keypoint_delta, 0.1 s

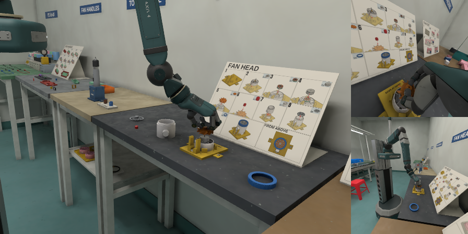R 106 273 815, 19 92 34, 91 -3 -41, 4, tips 18 33 106, 18 59 108, 6 44 68. Base. Camera 343, 1 27 96, 100 -4 0

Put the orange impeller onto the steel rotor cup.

R500507500504500498496500502t499500500i501497498m500500500 B500500500
